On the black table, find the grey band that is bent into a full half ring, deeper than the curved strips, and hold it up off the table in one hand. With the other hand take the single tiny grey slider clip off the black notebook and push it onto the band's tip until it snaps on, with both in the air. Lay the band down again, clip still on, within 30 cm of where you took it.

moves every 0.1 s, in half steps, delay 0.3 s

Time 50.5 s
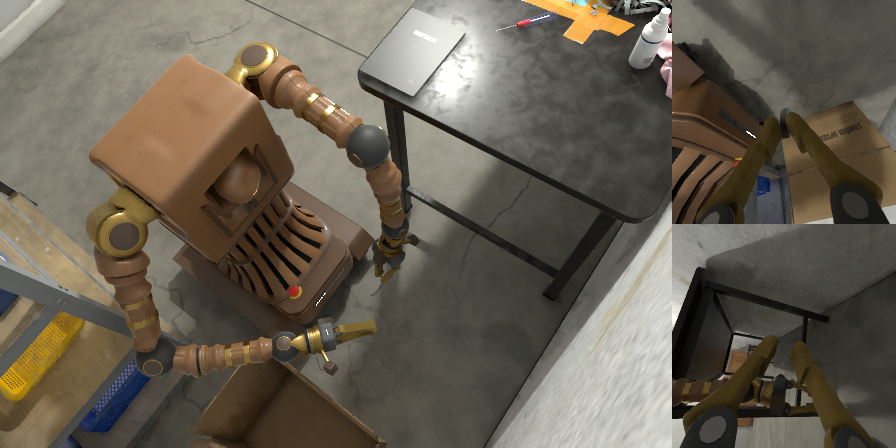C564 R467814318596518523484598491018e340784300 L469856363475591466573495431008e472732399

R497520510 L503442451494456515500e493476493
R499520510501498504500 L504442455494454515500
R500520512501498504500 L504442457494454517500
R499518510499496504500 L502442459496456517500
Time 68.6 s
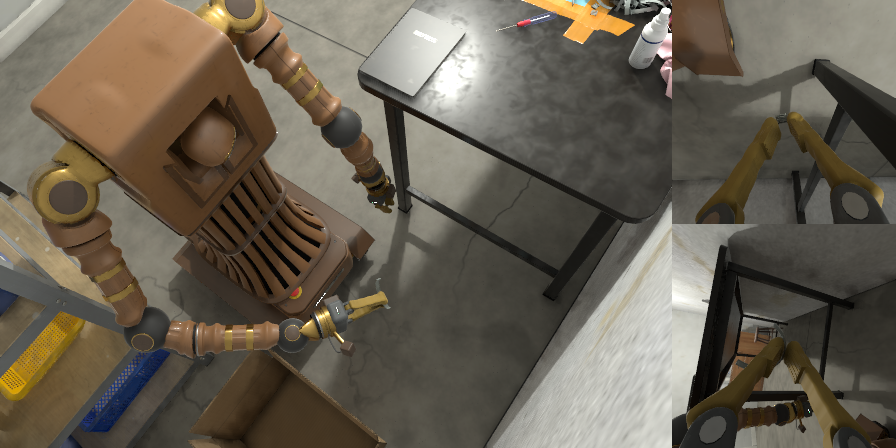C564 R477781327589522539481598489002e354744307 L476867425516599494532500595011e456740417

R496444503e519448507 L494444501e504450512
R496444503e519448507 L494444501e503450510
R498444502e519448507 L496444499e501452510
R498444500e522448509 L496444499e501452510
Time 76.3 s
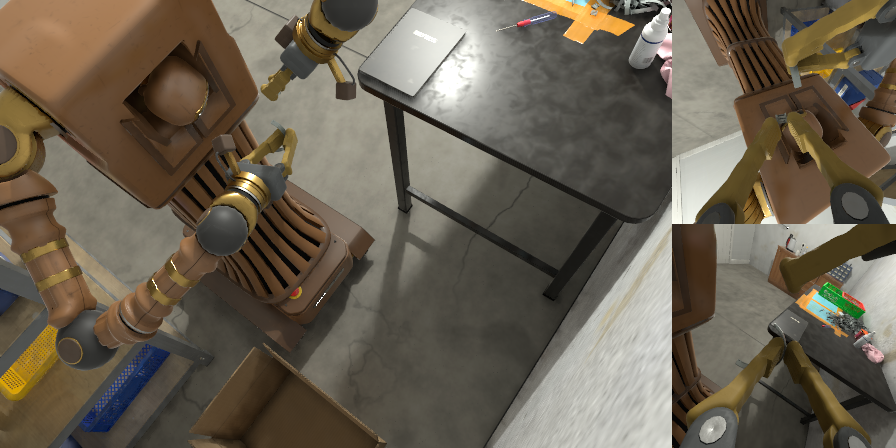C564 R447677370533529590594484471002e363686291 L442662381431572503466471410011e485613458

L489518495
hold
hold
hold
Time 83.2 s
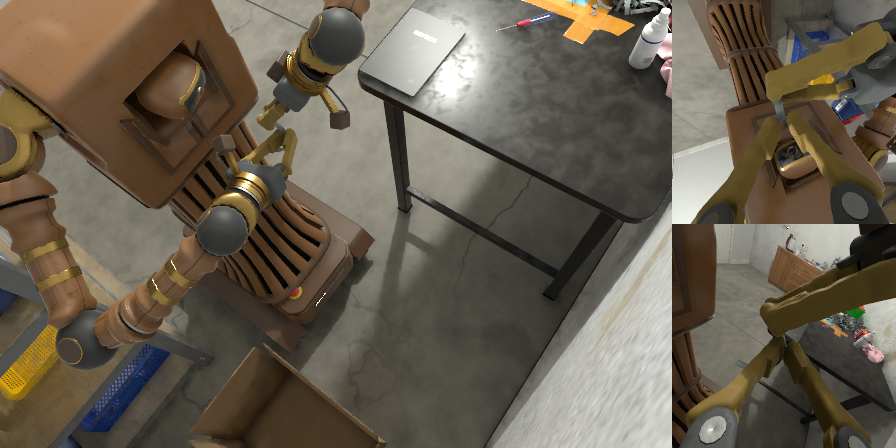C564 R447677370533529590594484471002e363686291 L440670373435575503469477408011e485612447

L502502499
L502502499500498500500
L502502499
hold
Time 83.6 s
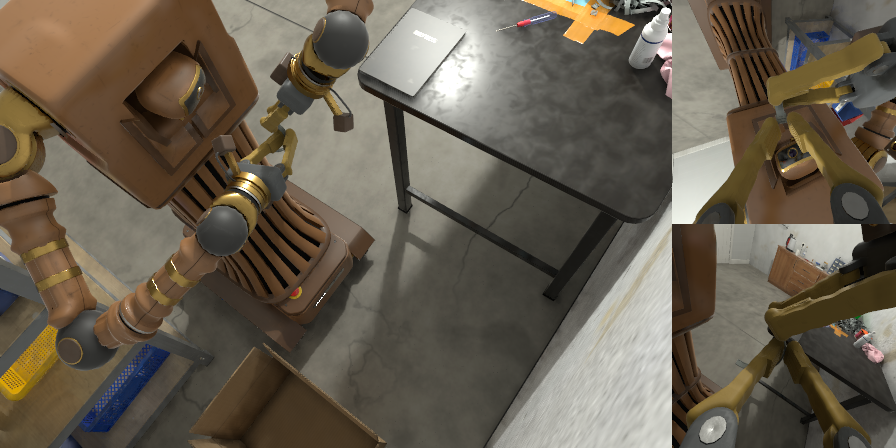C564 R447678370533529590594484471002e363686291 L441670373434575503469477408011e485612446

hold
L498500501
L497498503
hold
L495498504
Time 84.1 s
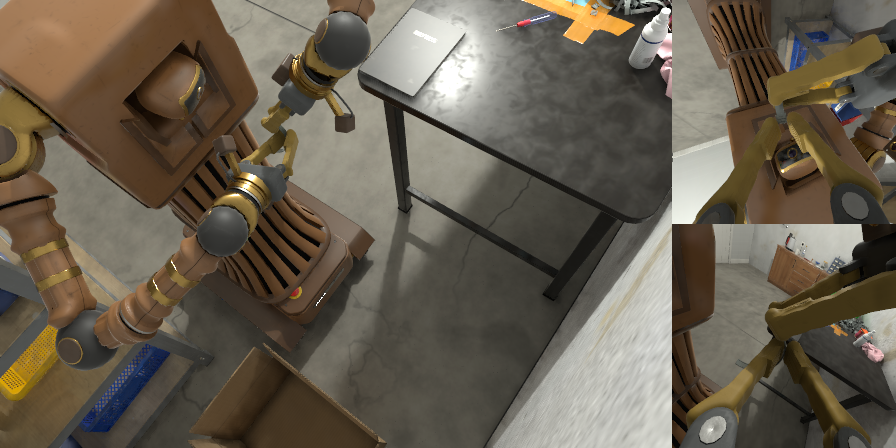C564 R447678370533529590594484470002e363686291 L441671373434575503470477408011e485613446

hold
hold
L497498503
L495498504
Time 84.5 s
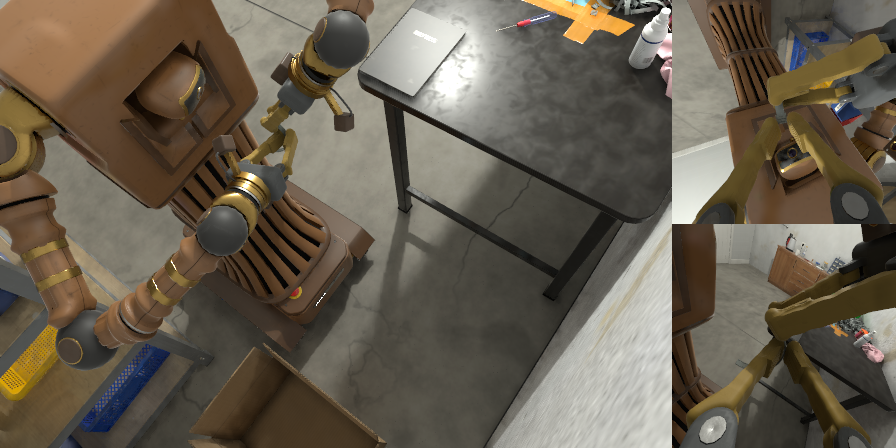C564 R447678370533529590594484471002e363686291 L441670373434575503470477408011e485613447

hold
hold
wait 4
L498500501500500500508
hold
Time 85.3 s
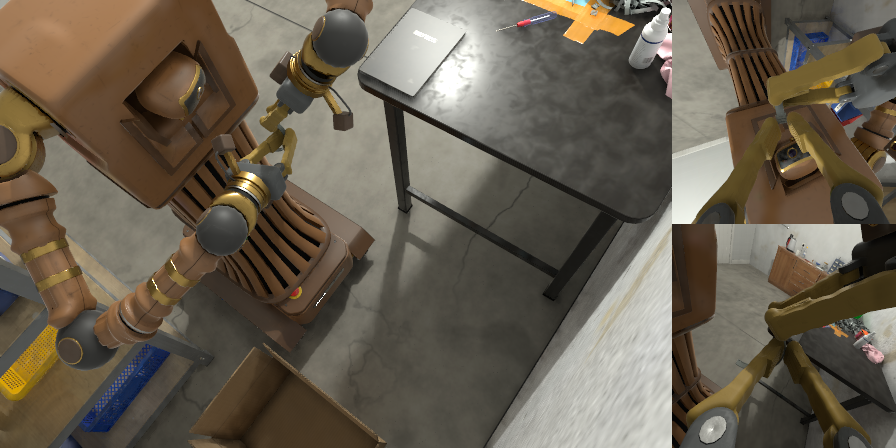C564 R447677371533529590594484471002e363686291 L441670373434575503470477408011e485612447

hold
hold
L499496502
L501490504
L506484505
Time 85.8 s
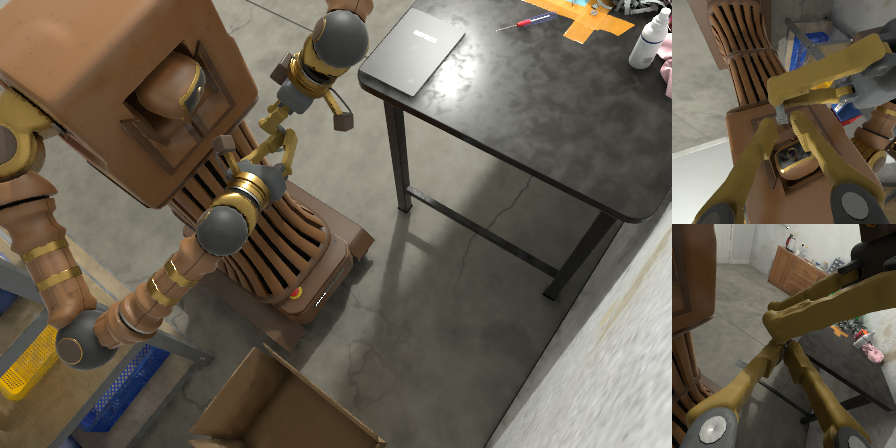C564 R447677370533529590594484471002e363686291 L441670373434575503470477408019e485612447

R498498501500504500500 L510478505496500499500
R502498499504508501500 L516478506492498500500
R508496493509516503500 L527482506483494499500
R514494490516524506500 L537490505475490499500
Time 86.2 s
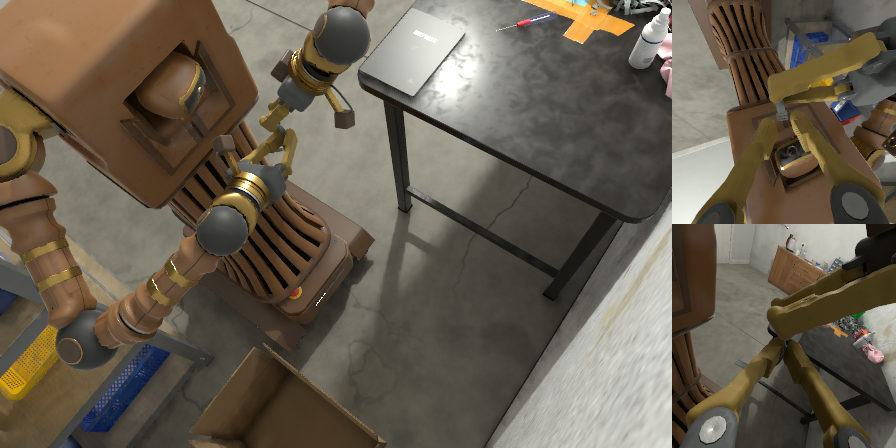C564 R447677370533529590594484471002e363686291 L442669373434575503470477408019e485612447

R519492486521532508500 L542496502466486500500
R520492483524536510500 L546502499463484501500
R520492483524538510500 L544506493461482503500
R520492483524538510500 L541510490462482505500
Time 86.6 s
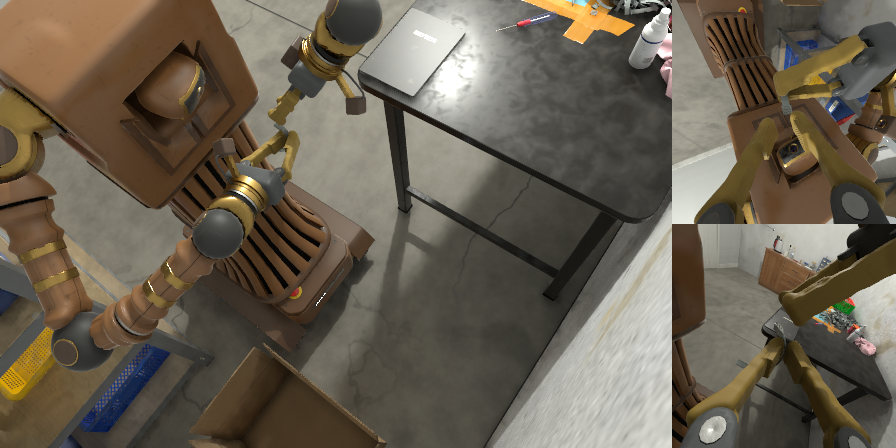C564 R448677369541524588591488460002e360687291 L447666374434575492473467409019e485613453

R518492484524538510500 L536512487462482505500
R518492484524536510500 L533514486462480507500
R517492488526536509500e491512505 L526516484462480507500
R516492491525536507500e495522512 L523520485465478508500
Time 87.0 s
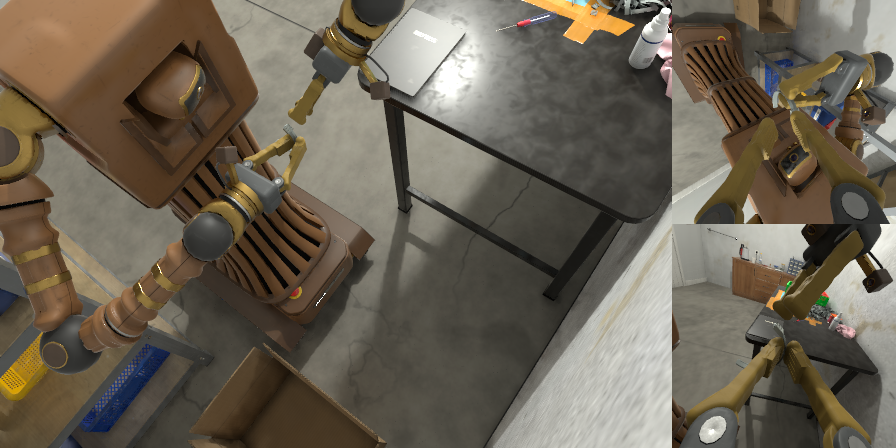C564 R452676366559515580581500441002e354688290 L455668372435569469483447417019e487619465

R514492492525536507500 L515522487466478510500
R516490489525536507500 L509526489466478512500
R517492487526538509500 L505528494466476512500
R516494485526538509500 L500528500469476514500
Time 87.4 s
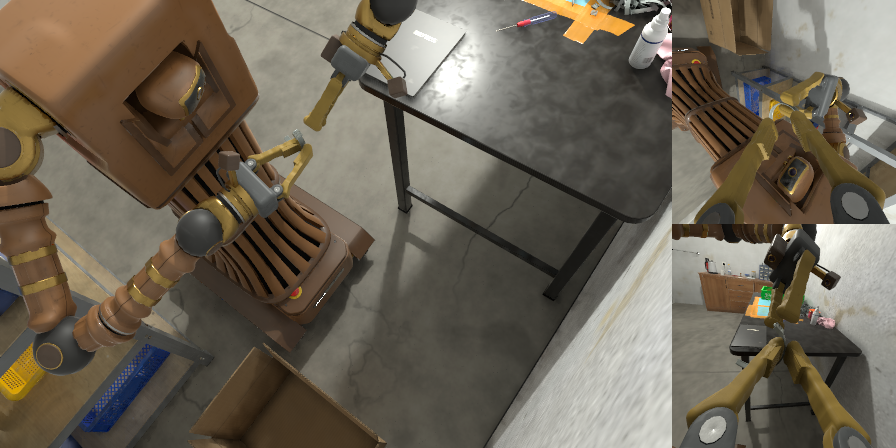C564 R456675362574507567566514426002e351689290 L460671369437557448495430429019e487628474

R514494485523536508500e509566570 L495526506471476513500
R511494488519532507500e510546555 L492524507476478511500
R508496493514524506500e514522531 L489518505483484507500
R503498497509514503500 L486510502489490505500
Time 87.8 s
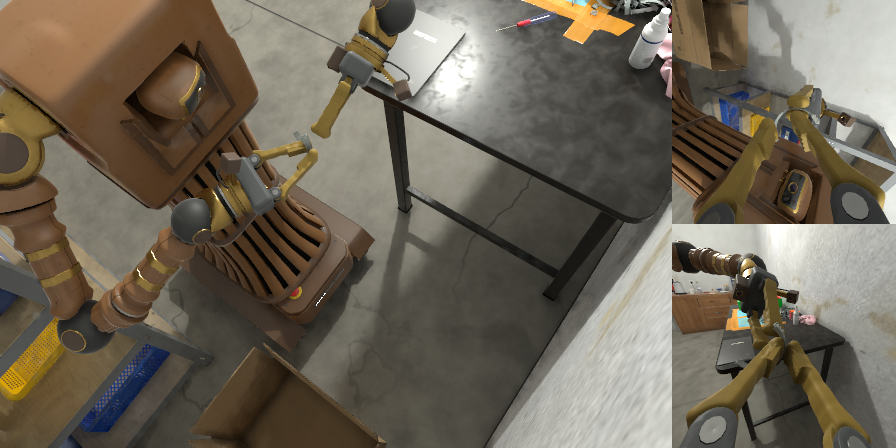C564 R459674359586503551548529417002e349702300 L461676368441540430510418444019e486638482

R500498500 L488504502
hold
hold
hold
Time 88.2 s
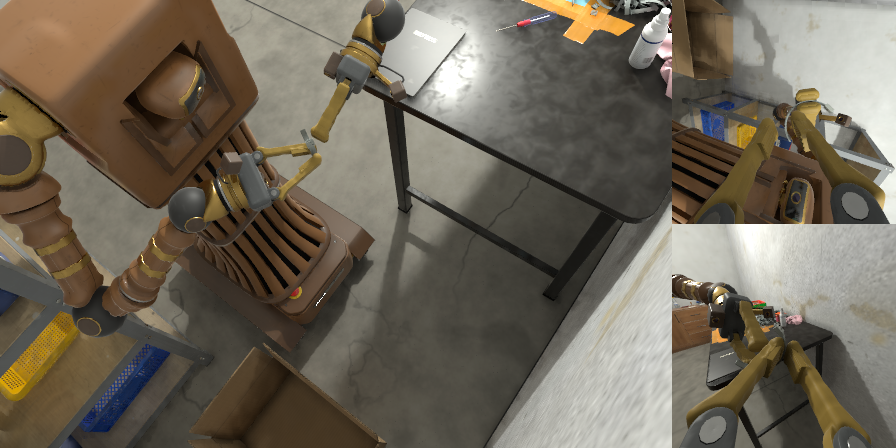C564 R461674358592502540536537414002e349710309 L459679368446530421519413454019e484645487

hold
hold
R497500505
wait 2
R497500505 L493498498
L486498494
L479498492
L477498494
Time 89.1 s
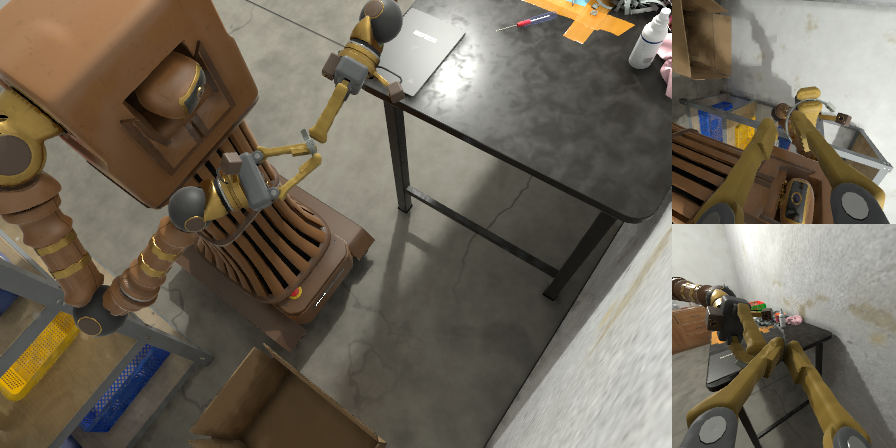C564 R461674358592501539536537414002e349710309 L459679368446529421519413455019e484645487

L484498496
hold
hold
L496498501500500500481
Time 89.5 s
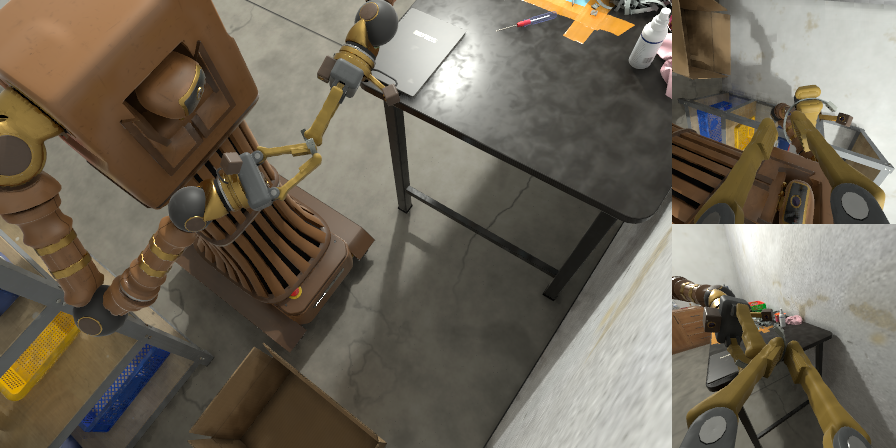C564 R461674358592501539536537414002e349710309 L456679367446529421519413455019e484645486

hold
hold
hold
hold
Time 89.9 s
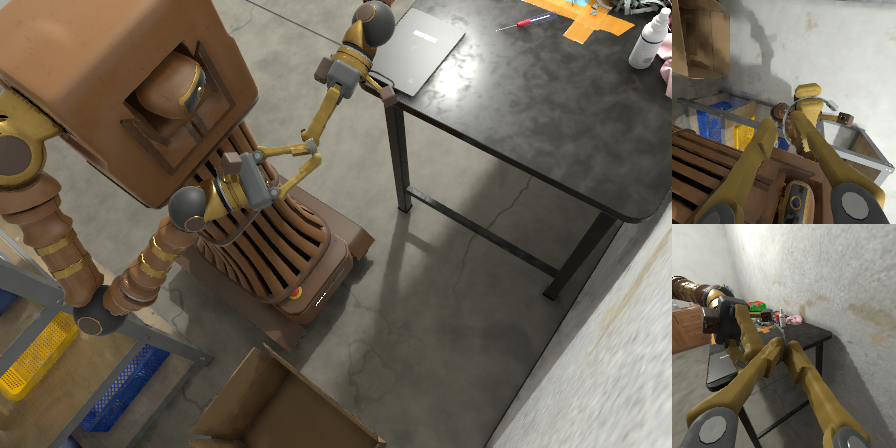C564 R461674358592501539536537414002e349710309 L455679366446529421519413455019e485645486

hold
hold
hold
R495500506498500501512
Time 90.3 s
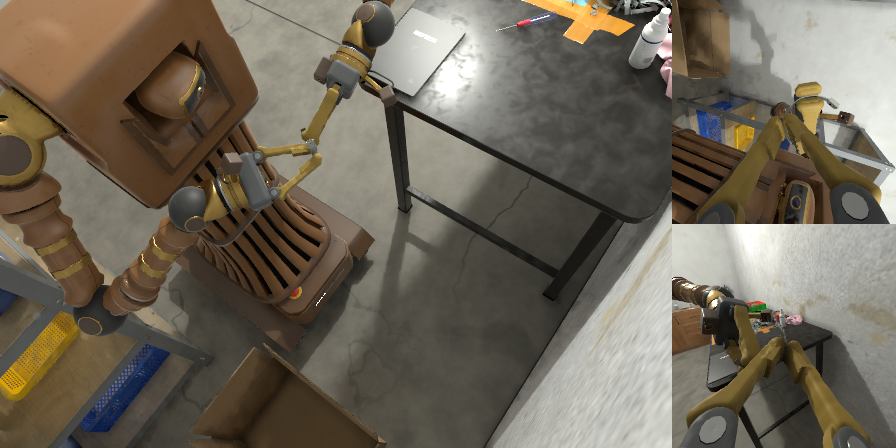C564 R461674358592502539536538415002e349710309 L455679366446529421519413455001e485645486

hold
R497498505
hold
L504500505
L514500511
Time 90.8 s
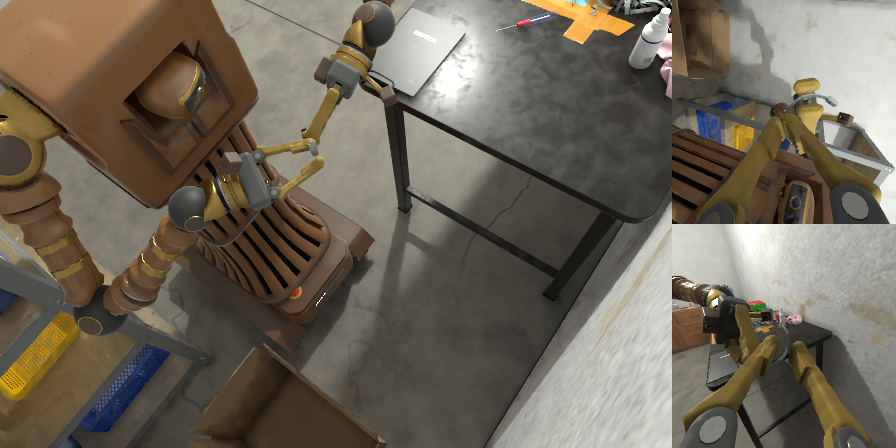C564 R461674358592502539536537414018e349710309 L455679366446529421519413455001e485645486

L528500517501500498500
L540502523503498495500
L555506529507498489500
L567516536514496483500
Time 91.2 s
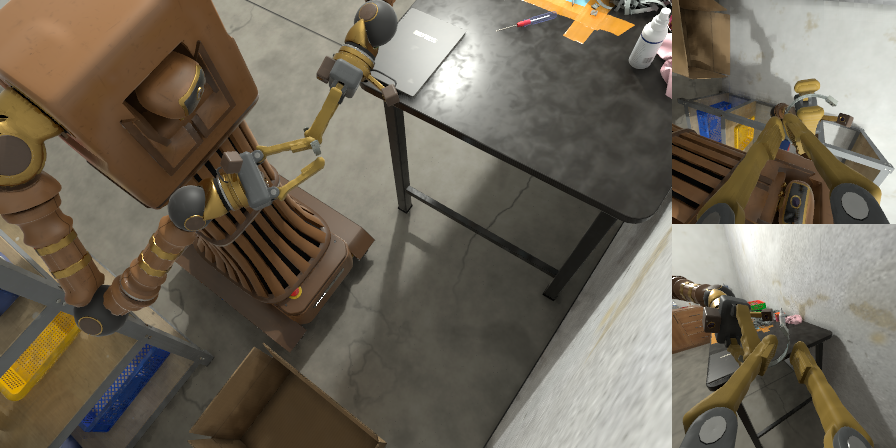C564 R461674358592502539536537414018e350710309 L457679367446529421519413455001e484645486

L578522543520492475500
L584528550524490468500
L589530553525490465500
L591532554526490463500
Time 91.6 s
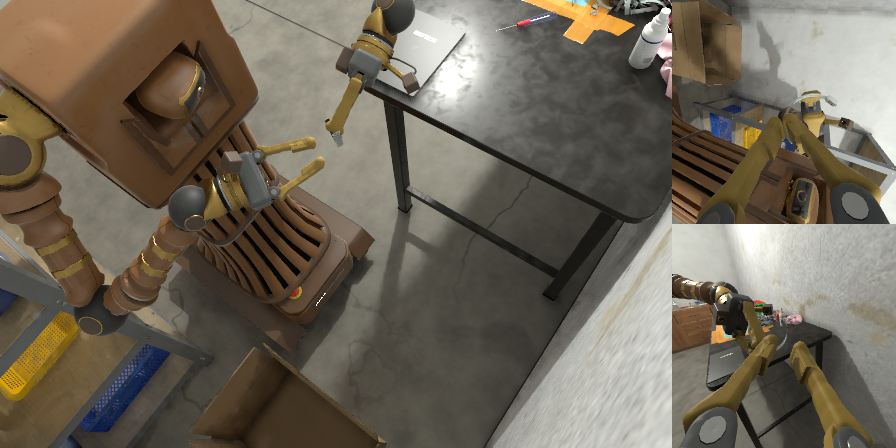C564 R461674358592502539536537414018e350710309 L467681372450537422514414451001e483644490

L593534553528490462500e504488493
L591534554528488462500
L591536554528488462500
L592538556528488462500
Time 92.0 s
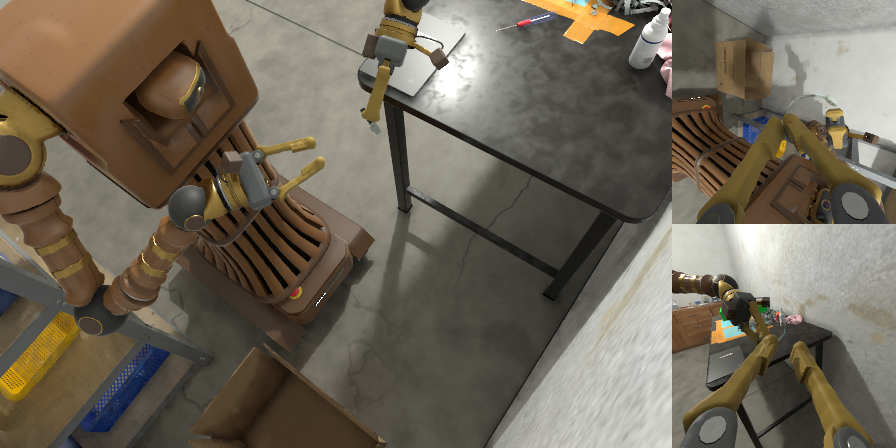C564 R461674358592502539536537414018e350710309 L482686380463556426501420440001e480640494

L592538556528490462500
L592538556528490462500
L592538556528490462500
L591540554528488462500
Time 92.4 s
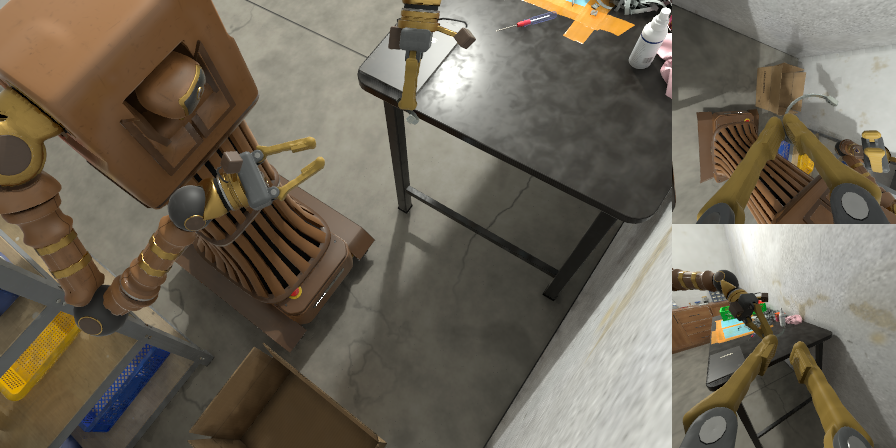C564 R461674358592502539536537414018e350710309 L499693389482573434489432427001e478639497

L591542554528488462500
L592542556528490462500
L592544556528490462500
L592546556528490462500e527500456
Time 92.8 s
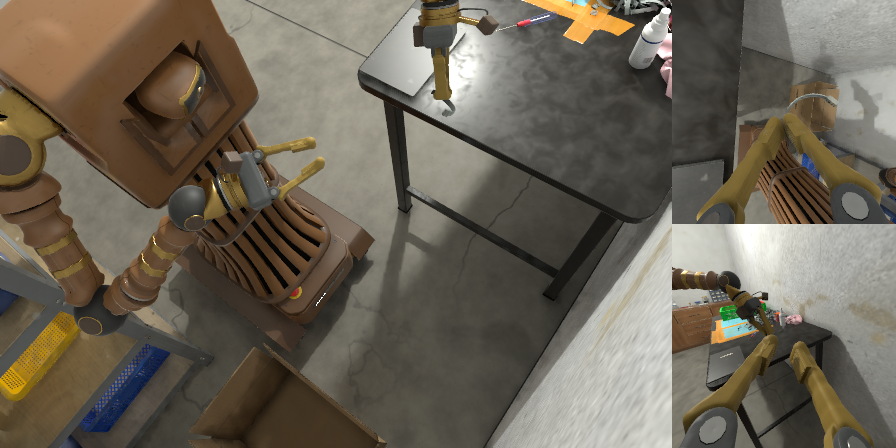C564 R461674358592502539536537414018e350710309 L515700398503584446481448417001e478638497

L592546556528490462500e529502451
L590546556526490463500
L590546554526490463500
L590548554526490463500
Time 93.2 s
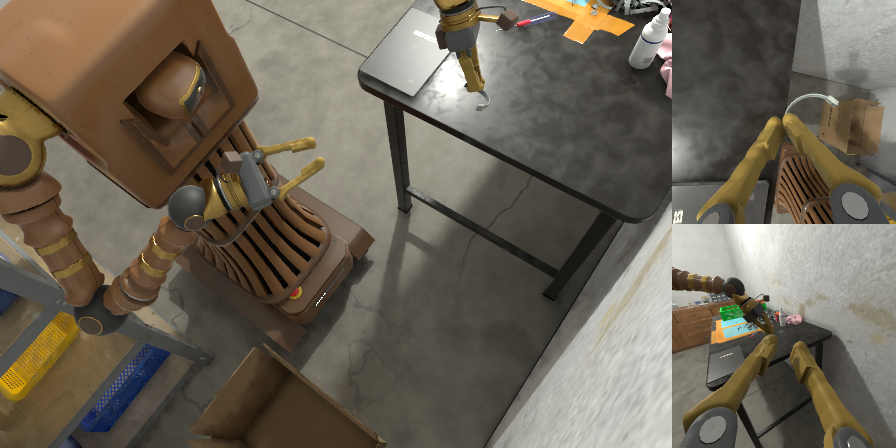C564 R461674358592502539536537414018e350710309 L531707407524589461477467409001e479637495

L585550552526490463500
L577552548523492466500
L559556536519494473500
L537560524511496482500
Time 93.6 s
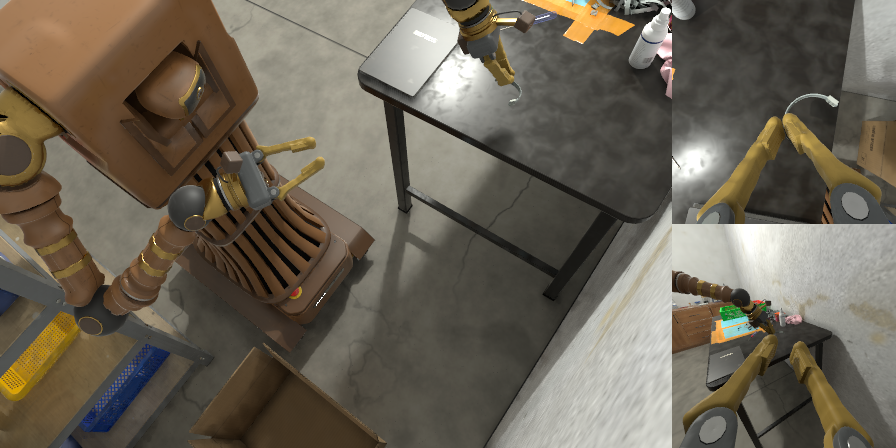C564 R461674358592502539536537414018e350710309 L548716416545586477478486404001e482638491

L516560512507498489500
L502552506e522534449
L497538503
L494526502
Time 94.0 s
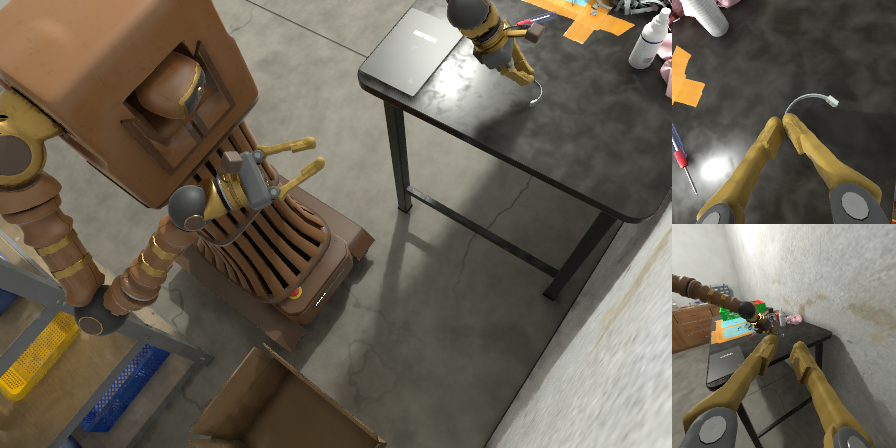C564 R461674358592502539536537414018e350710309 L558725422558581488480499402001e485640484

L494514502
hold
hold
hold
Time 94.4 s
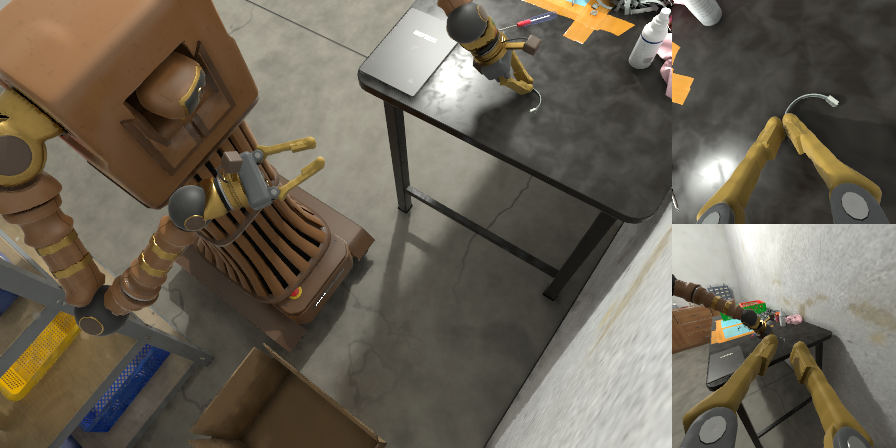C564 R461674358592502539536537414018e350710309 L558732422559580488480500402001e486644482

L497502503
L497502503500500500512
hold
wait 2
L496504495
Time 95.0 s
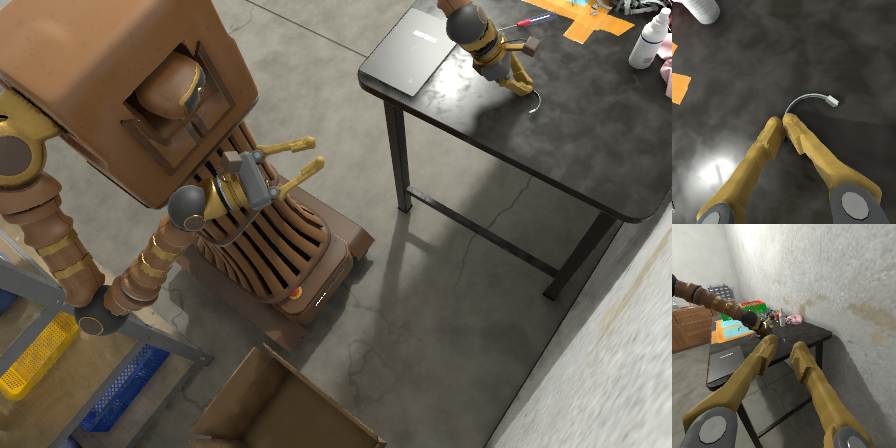C564 R461674358592502539536537414018e350710309 L558732422559580488480500402004e486644481

L495496497
L495484497
L493466498
L489448503
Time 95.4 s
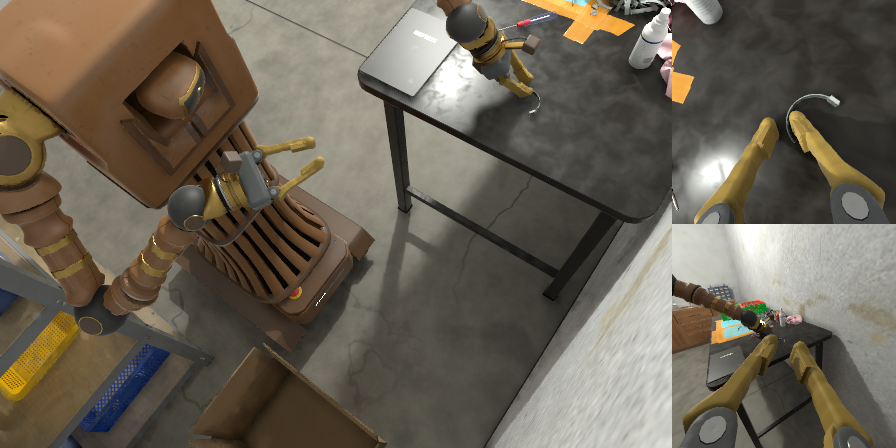C564 R461674358592502539536537414018e350710309 L558732423559580488480500402017e486644482

L477428507
L467414510501500502522
L460400512
L455396511e485478526
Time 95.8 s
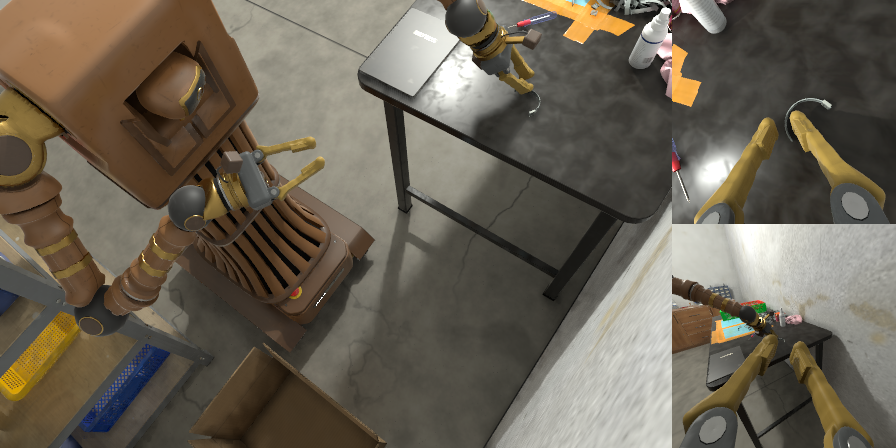C564 R461674358592502539536537414018e350710309 L558726422559580488480500402018e486642483

L457404511
L464418511
L475446508
L487472506
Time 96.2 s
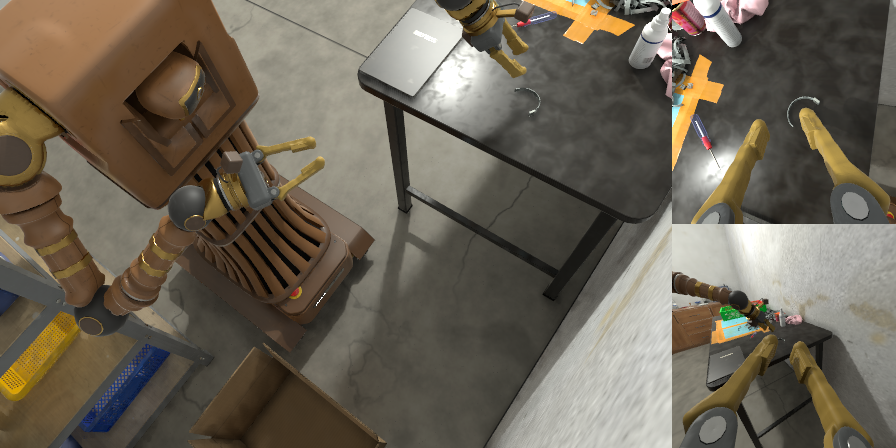C564 R461674358592502539536537414018e350710309 L551710423559580488480500402040e481638492

hold
hold
hold
hold
